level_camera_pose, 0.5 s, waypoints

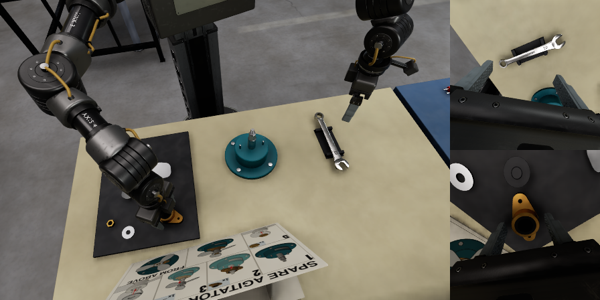R -208 702 229, 0 100 0, 31 -1 95, 68. L 330 554 492, 0 100 0, -44 0 -90, 110. Camera 732, -4 85 53, 100 5 0
R448676307500600500531499595068 L582639373500600500456500410110

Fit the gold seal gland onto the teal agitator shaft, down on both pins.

R448677308500600500531500595039
